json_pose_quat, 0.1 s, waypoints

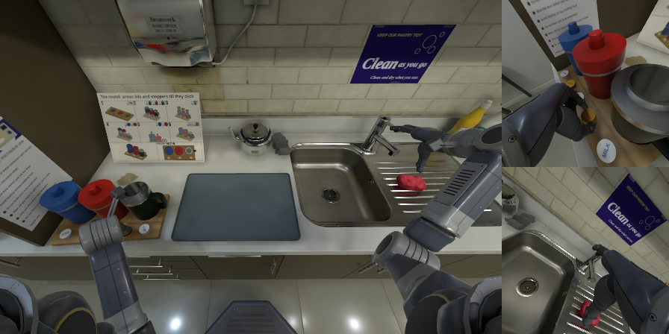R 540 -484 223, 21 0 -98, 98 1 21, 96, tips -12 -11 117, 26 138 102, 4 140 113, -16 134 108, -36 121 88. L 370 426 46, 34 -6 -94, -10 -99 3, 17, tips 15 -25 124, 15 -68 125, 6 -45 63, -10 -42 56, -22 -41 51. Base. Head 0 49. Camera 111 -1 650, 66 0 -75, 0 -100 0
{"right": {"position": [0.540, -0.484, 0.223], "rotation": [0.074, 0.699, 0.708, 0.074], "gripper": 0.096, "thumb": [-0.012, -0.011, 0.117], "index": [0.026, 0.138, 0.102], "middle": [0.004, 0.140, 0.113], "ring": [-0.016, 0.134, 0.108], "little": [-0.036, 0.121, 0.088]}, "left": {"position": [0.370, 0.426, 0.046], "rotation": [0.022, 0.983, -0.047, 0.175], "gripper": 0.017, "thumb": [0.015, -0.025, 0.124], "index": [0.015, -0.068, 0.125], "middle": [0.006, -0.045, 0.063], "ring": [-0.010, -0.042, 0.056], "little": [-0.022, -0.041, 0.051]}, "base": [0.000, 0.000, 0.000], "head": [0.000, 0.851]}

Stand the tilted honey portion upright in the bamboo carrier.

{"right": {"rotation": [0.072, 0.697, 0.710, 0.072], "gripper": 0.095, "index": [0.025, 0.139, 0.102], "middle": [0.003, 0.139, 0.114], "ring": [-0.015, 0.133, 0.108]}, "left": {"position": [0.370, 0.427, 0.046], "rotation": [-0.017, 0.983, -0.053, 0.173], "gripper": 0.002, "thumb": [0.016, -0.034, 0.122], "index": [0.016, -0.060, 0.123], "ring": [-0.010, -0.041, 0.057], "little": [-0.021, -0.041, 0.051]}, "head": [0.001, 0.846]}
